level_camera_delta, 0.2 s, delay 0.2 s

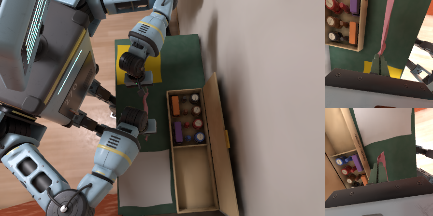R -67 857 125, 12 99 -9, -99 12 -5, 2. L -83 858 322, 13 99 -11, -99 12 -4, 2. Base. Camera 1039, 0 96 27, 100 0 0

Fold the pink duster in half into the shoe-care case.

R555475460501498490498 L552477461497499490498 B500500500
